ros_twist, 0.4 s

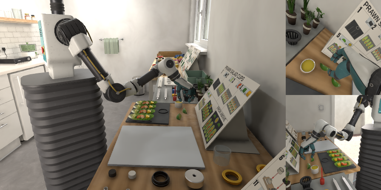R 533 -388 75, 0 0 -100, 75 -66 0, 32, tips 15 23 125, 24 70 125, 6 70 125, -10 40 66, -21 39 60. Base. Camera -183 -1079 434, 51 80 -32, 84 -54 -2

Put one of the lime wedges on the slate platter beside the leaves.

twist: {linear: {x: -0.001, y: 0.004, z: -0.052}, angular: {x: 0.00, y: 0.00, z: 0.00}}
gripper: {position: 0.032}
thumb: {thumb_x: 0.000, thumb_y: 0.000, thumb_z: 0.000}
index: {index_x: 0.000, index_y: 0.000, index_z: 0.000}
middle: {middle_x: 0.000, middle_y: 0.000, middle_z: 0.000}
ring: {ring_x: 0.000, ring_y: 0.000, ring_z: 0.000}
little: {little_x: 0.000, little_y: 0.000, little_z: 0.000}
cmd_vel: {linear: {x: 0.000, y: 0.000}, angular: {z: 0.000}}
